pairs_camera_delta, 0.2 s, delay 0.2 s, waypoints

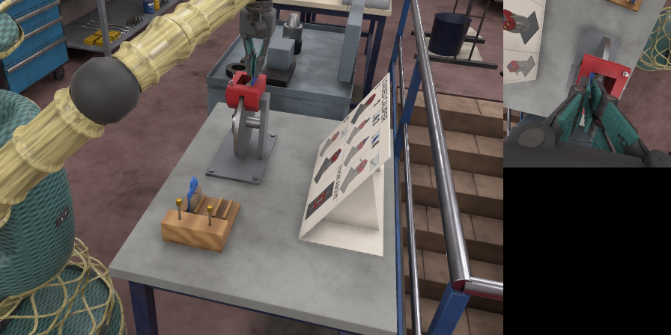R 9 -258 1188, -5 81 58, -97 -17 16, 5. Camera 753, 5 -82 -58

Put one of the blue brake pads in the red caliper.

position x=-1 y=+8 z=+5 grip=-5
